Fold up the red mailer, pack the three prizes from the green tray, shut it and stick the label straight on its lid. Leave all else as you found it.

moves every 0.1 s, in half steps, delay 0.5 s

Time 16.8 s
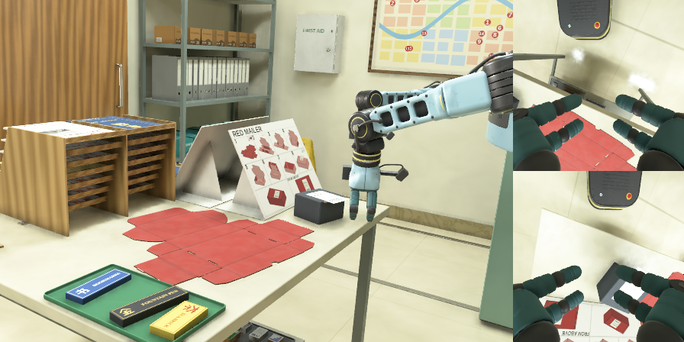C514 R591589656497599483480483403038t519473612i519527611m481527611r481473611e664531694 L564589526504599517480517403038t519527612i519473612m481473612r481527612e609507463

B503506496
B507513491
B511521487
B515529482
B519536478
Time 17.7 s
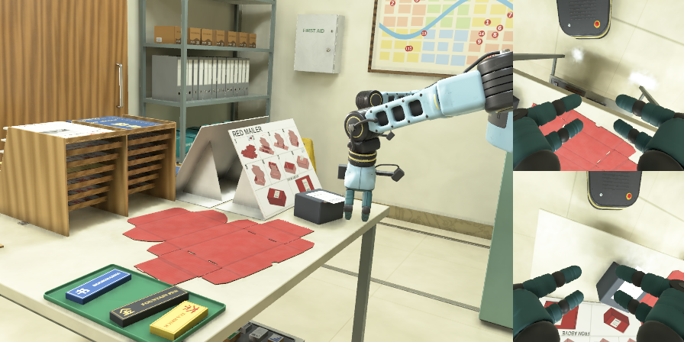C514 R589589653496598483478483404038t519473612i519527611m481527611r481473611e662531687 L559588525504599517478517404038t519527612i519473612m481473612r481527612e600507459

B533560462
B535563460
B536565459
B536566458
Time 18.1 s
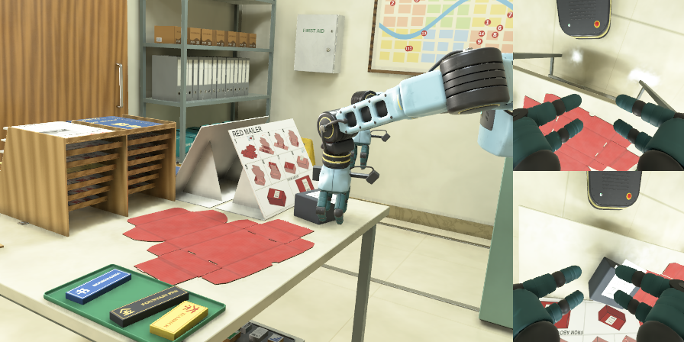C514 R584589646495599484471483406038t519473612i519527611m481527611r481473611e660531677 L545589520505598517471517406038t519527612i519473612m481473612r481527612e584507452

B536566457
B536565458
B535564459
B534562461
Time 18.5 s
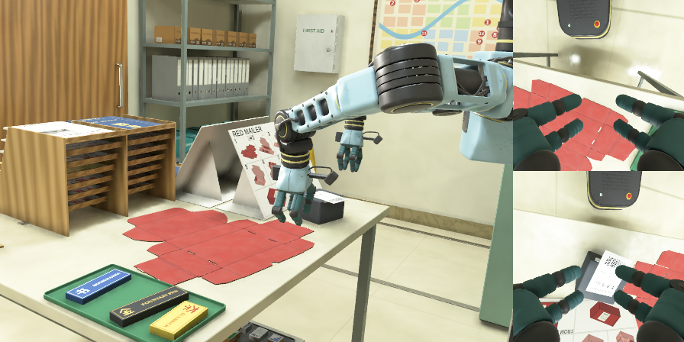C514 R573589634493599484460483410038t519473612i519527611m481527611r481473611e651531653 L519589514507598516460518410038t519527612i519473612m481473612r481527612e545507441

B532559463
B530554466
B527549468
B524544472
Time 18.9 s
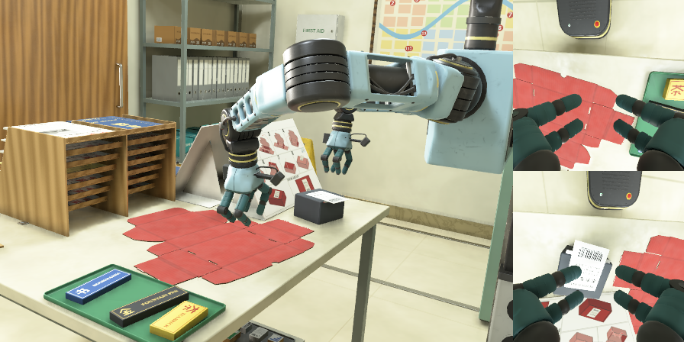C514 R561589624491599485450483415038t519473612i519527611m481527611r481473611e641531634 L493589511509598515450518415038t519527612i519473612m481473612r481527612e511507436

B520539476
B517532480
B513525484
B509517489
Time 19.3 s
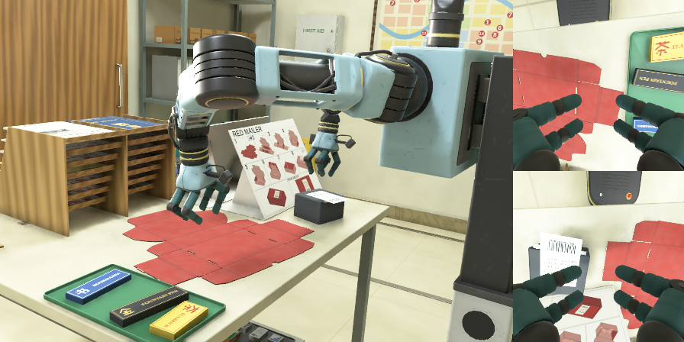C514 R549589616490599487441483421038t519473612i519527611m481527611r481473611e631531618 L470589511511598514441518421038t519527612i519473612m481473612r481527612e481507435

B505510494
hold
hold
hold
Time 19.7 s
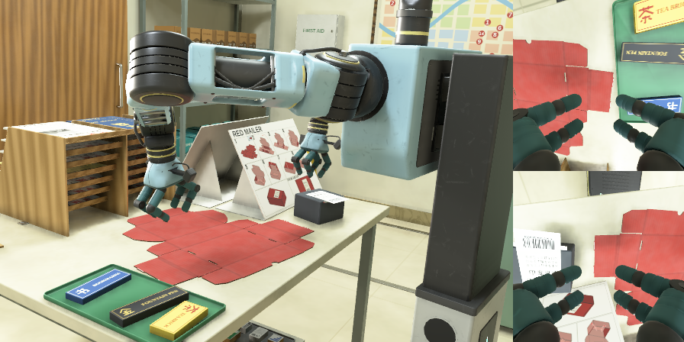C514 R542589612489599487436483425038t519473612i519527611m481527611r481473611e624531610 L455589512512598513436518425038t519527612i519473612m481473612r481527612e463507435

hold
hold
R465510475503500497500 L490516535
R431522453505500495500 L482532572
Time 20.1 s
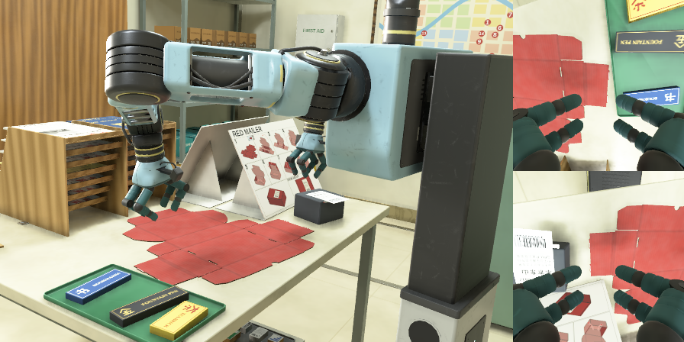C514 R540589612489599487435483426038t519473612i519527611m481527611r481473611e622531608 L452589513512598513435518426038t519527612i519473612m481473612r481527612e460507435

R402534434508502494500 L474544603500502500500
R390538432510502494500 L472550613
R389536427510502494500 L472548615
R392534426510502494500 L475548611e505534630
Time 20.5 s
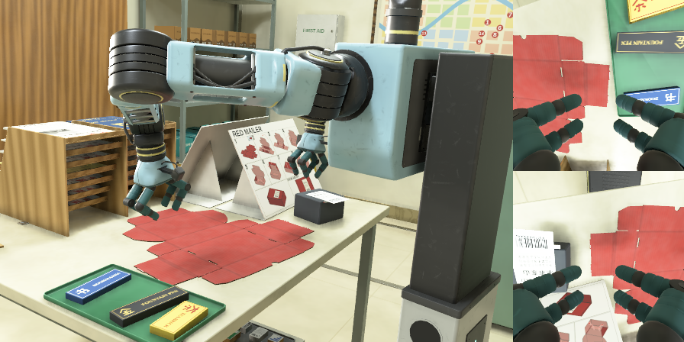C514 R540589612489599487435483426038t519473612i519527611m481527611r481473611e621532608 L452589513512598513435518426038t519527612i519473612m481473612r481527612e460507437

R394534424510500494500 L476552605503502503500e515542622
R394536426510500494500 L480558596
R397540429510500494500 L485570576
R404546435510502494500 L487580558
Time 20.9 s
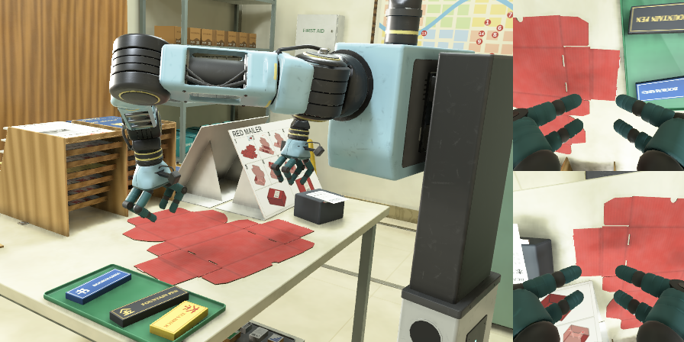C514 R524595602493599491434489426038t519473612i519527611m481527611r481473611e603540608 L448596529513598512434517427038t519527612i519473612m481473612r481527612e457511457

R426564448 L492590537
R447584461 L497592524
R474600480504500501500 L500568510
R490606491
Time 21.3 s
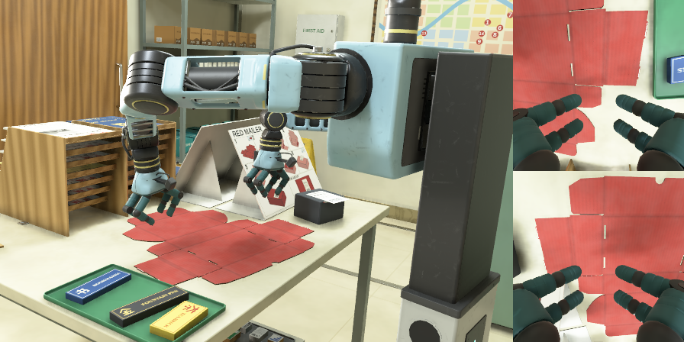C514 R507601591497600496433495426038t519473612i519527611m481527611r481473611e582545601 L444605546513598512434518427038t519527612i519473612m481473612r481527612e460518476

R500592498 L502512500
R504570499
R504548499
R504534501
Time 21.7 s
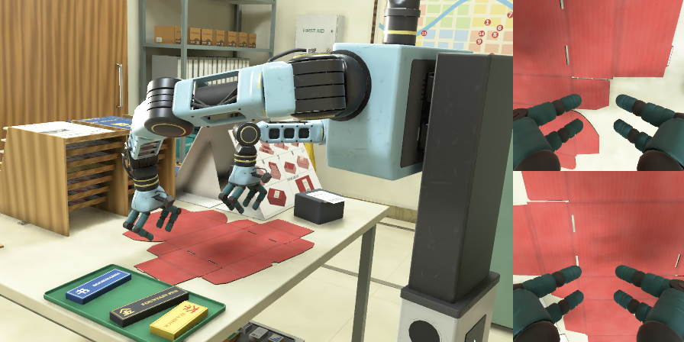C514 R494612582501600499432500426038t519473612i519527611m481527611r481473611e569548591 L442620553513598513434518427038t519527612i519473612m481473612r481527612e466530486

R504520501
R504518501
Rt500499501i500501501m500501501r500499501
hold
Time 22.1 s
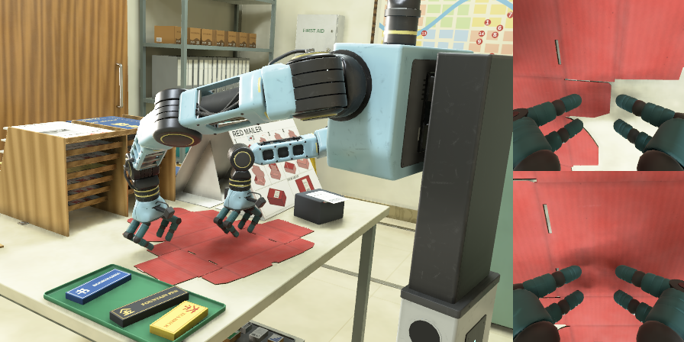C514 R493625582501600500433500426038t519473612i519527611m481527611r481473611e567552587 L442623553512598513434518427038t519527612i519473612m481473612r481527612e466531486

hold
hold
Ri500502502
Rt500498502m500502502 L500498502
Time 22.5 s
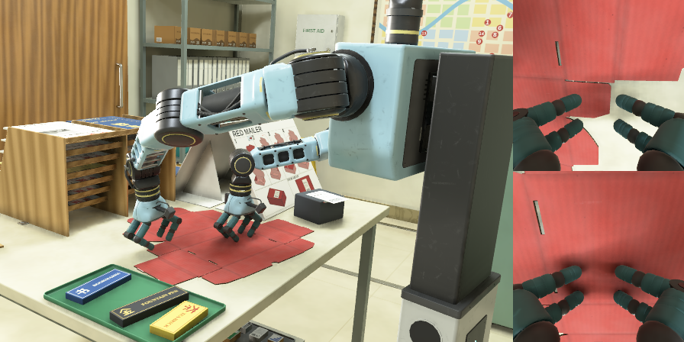C514 R493628582500600500433500426037t519473611i519527611m481527611r481473611e567552586 L442623553512598513434518427038t519527612i519473612m481473612r481527612e467531486

Rr500498502
hold
L500500502
Ri500503503
hold
Rm500503502
L502510500
Rt500497502 L503526503
Ri500504503 L507534506
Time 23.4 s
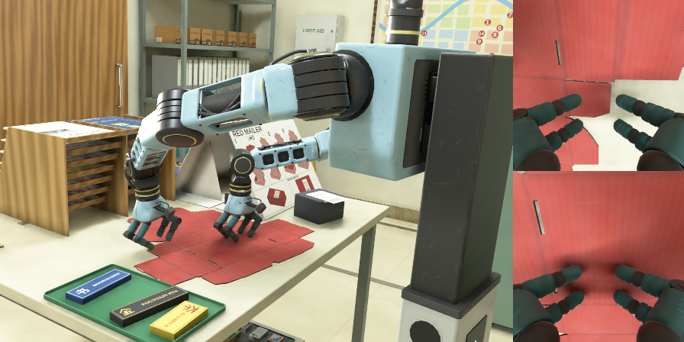C514 R493628582500600500433500426037t519473611i519527611m481527611r481473611e567552586 L442623553512598513434518427038t519527612i519473612m481473612r481527612e467532487

Rm500503502r500497502 L511526513
Rt500497503m500503503 L514510518
Rm500504503 L516500518
L515490516
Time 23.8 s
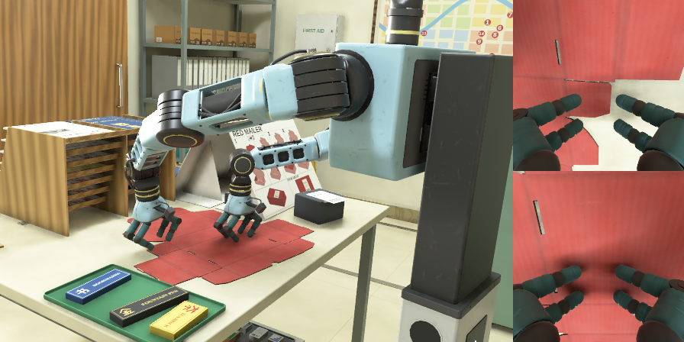C514 R493628582500600500433500426037t519473611i519527611m481527611r481473611e567552586 L442624553512598513433518428038t519527612i519473612m481473612r481527612e467533487

Ri500505504 L512484511
L512478511e492478500
Rr500498502 L513474513t500498499i500502499m500502499r500497499
Ri500506503m500505503r500498502 L515470516t500495498i500506498m500506498r500493497
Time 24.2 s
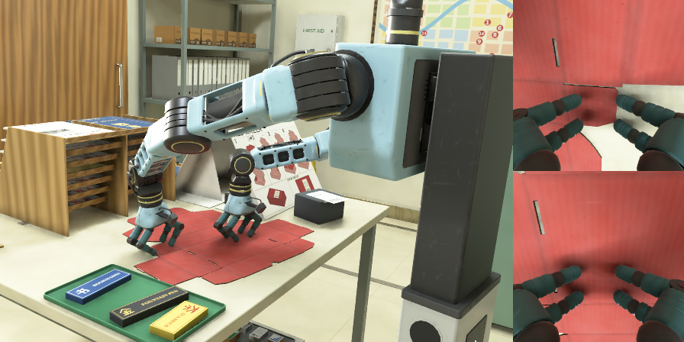C514 R493628582500600500433500426037t519473612i519526611m481527612r481473612e567552586 L444627555512598513434518427039t519528612i519473612m481473612r481528612e470535490

Ri500507503 L518468519t500493496i500509496m500509496r500489495
L522466521t500492496
Rm500506503 L527466527t500496499i500501500m500501500r500494498
Ri500507503 L532470530i500498501m500498501
